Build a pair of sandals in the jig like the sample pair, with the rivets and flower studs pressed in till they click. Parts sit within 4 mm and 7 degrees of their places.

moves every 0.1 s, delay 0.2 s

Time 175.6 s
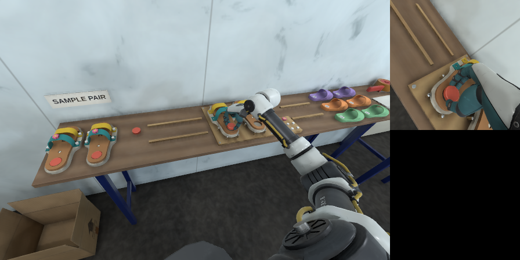C545 R549631392500600501436500577030t514523624i524567625m506568626r490543556l478541551e589596298 E470540

R499502499t501507499m500497499
R499501498i500497500
Rr500499501l501500501
hold
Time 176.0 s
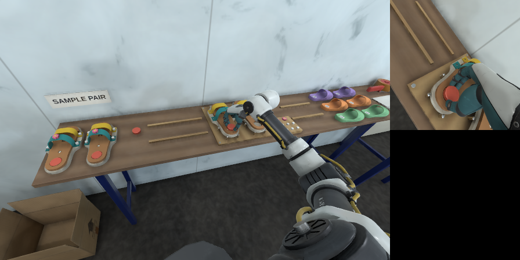C545 R549633392501600501436500577031t515522625i524568625m506568626r490543557l478541552e589597298 E470540

Rt501507499i499497499r500499501
Rr500500501
Rt500503499i500499499m500499499
Rt501500500i501500500m500499500r500500499
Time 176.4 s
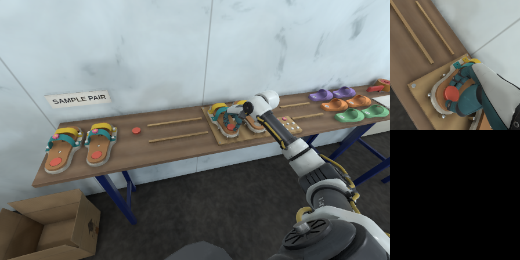C545 R549633392501600501436500577031t515522625i524568626m506569626r490542558l478541552e589597298 E470540

Rt500498500i500502500m500502500r500500499
Rt500496500i500504500m500504500
Rt500491500i499512500m500510500r500500502l500499501
Rt500491500i499512500m500508500r500498503
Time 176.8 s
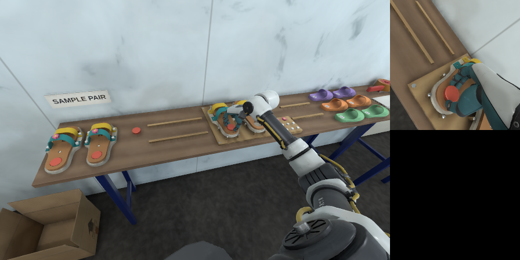C545 R549633392501600501436500577035t515521625i524570626m506571626r490542558l478541552e589597298 E470540

Rt500492500i499510500m500505500r500499506l501497503
Rt500498500r500499505l501497503
Rt500503500r500500504l500499505
hold
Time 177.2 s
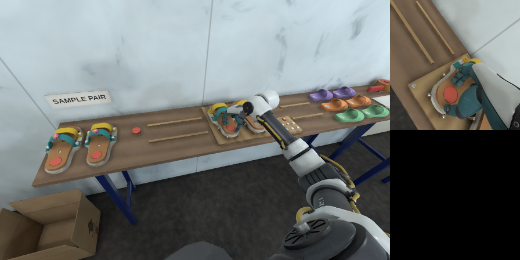C545 R549633392501600501436500577053t515512625i523581625m506578625r490540563l479538555e589597298 E470540

Ri501499500m500501500r500500502l500501503
hold
Rt500504500m500499500
R499497499t500506499i500498500m500497499r500500498l501501498
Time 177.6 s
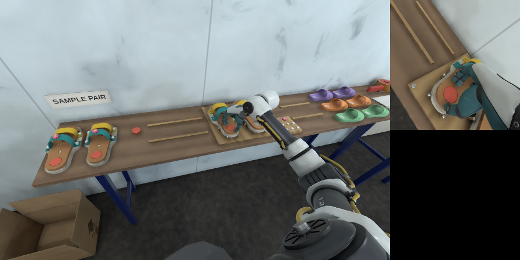C545 R549633392501600501436500577050t515515625i524581625m506578625r490540566l478539559e589597298 E470540

R497489499r500500497
R492482499i499498500r500500498
R478483499t500500501m500501500
R462490498t500495501i500501500m500503501r500500502l500499501
R450497498500501500500t500493501m500505501l500500502
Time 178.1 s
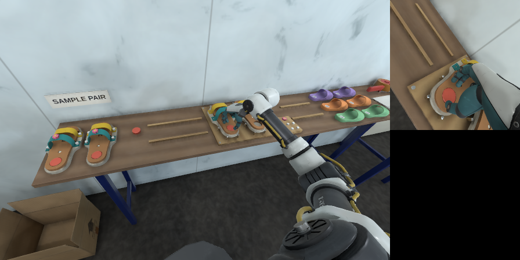C545 R547629392501600501436500577042t515521624i523579625m506575624r490540563l479540557e586598300 E470540

R445500499t500494500r500500502l500500502
R443501499500502500500t500496500
R444501499r500500501
R444502498500501500500
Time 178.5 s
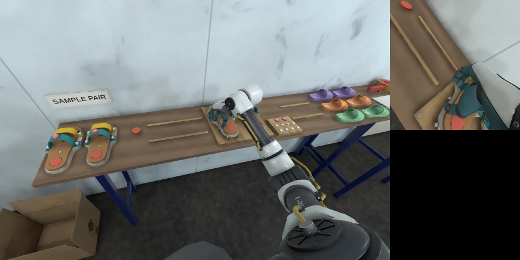C545 R526628392500600501437500578051t515514625i524580625m506580625r490540565l479540559e563611304 E470540

R444502498500501500500
R444502498
R444502498501501500500
R445502499501501500500
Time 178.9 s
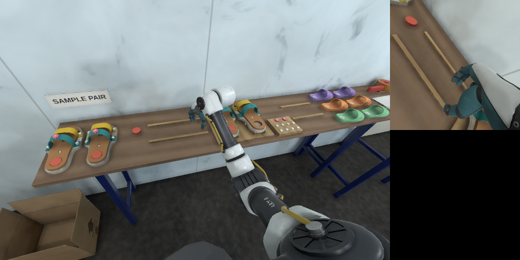C545 R503630392500600500439500579052t515513625i524580625m506580625r490540566l479540559e537616305 E470540

R444502499500501500500
R444502499500501500500
R443502498500502500500
R443502498
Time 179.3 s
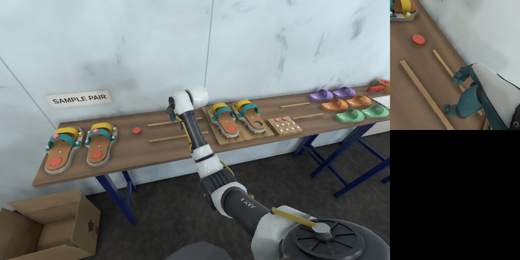C545 R477632392500600500440500580052t515513625i524580625m506580625r490540566l479540559e515612303 E470540

R444501498501501500500
R445502498501501500500
R445502499
R448502499500501500500
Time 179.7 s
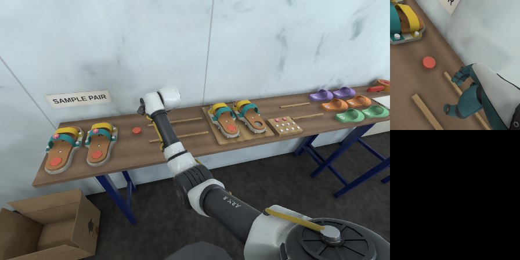C545 R457633392500600500441500581052t515513625i524580625m506580625r490540566l479540559e499604302 E470540

R453503498
R468508498501501500500
R485511498
R497508499
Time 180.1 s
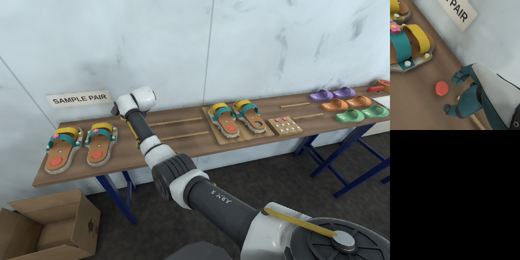C545 R435636392501600500442501582052t515513625i524580625m506580625r490540566l479540559e489592303 E470540

hold
hold
hold
R501505499500501501500
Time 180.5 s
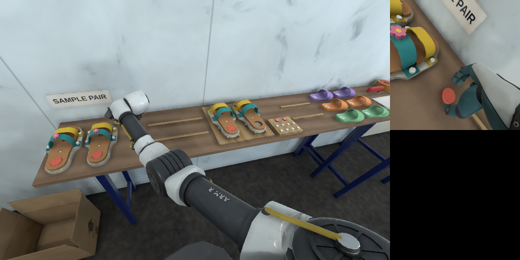C545 R434638392501600500443500582052t515513625i524580625m506580625r490540566l479540559e488592303 E470540

R502511500
R502513500
R501510499
hold
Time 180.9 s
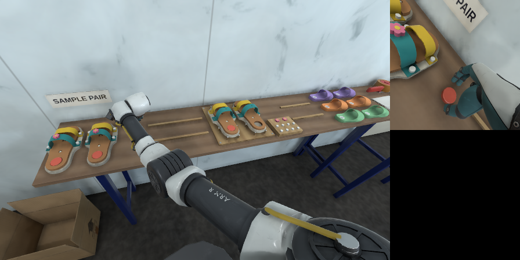C545 R435642392500600500443500582052t515513625i524580625m506580625r490540566l479540559e489592304 E470540

R501501498
hold
Rt500506500i500494500m500494500
Rt500513500i500488500m500488500
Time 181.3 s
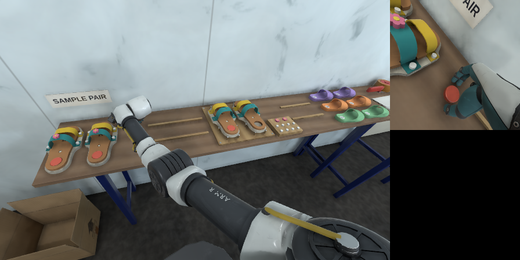C545 R435644392500600500443500582052t515513625i524580625m506580625r490540566l479540559e489593304 E470540

Ri500488500m500488500
Rt500512500i500487500m500487500
Rt500501499i500500499m500499499
Rt500506498i499499499m500499498r500500499l500500499
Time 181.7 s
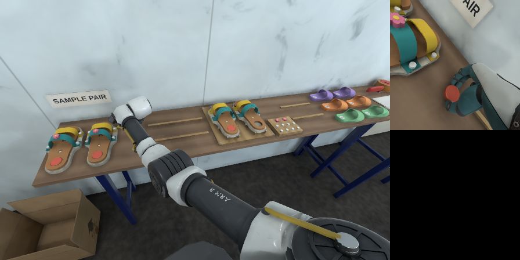C545 R435644392500600500443500582032t515522625i524569626m506570626r490540566l479540559e489593304 E470540

Rt501511497i499499499m500498498r500500497l500500497
Rt501511497i499496499m500496498
Rt501511498i500494499m500494499r500500497
Ri499493499m500493498r500500497l501501498
